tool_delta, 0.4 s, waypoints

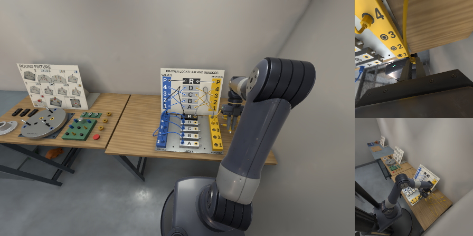R 284 536 370, -3 83 -56, 100 -1 -7, 13. Base. Camera 662, 0 78 63, 100 0 0

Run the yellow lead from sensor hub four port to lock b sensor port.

R468441463491548477487 B500500500
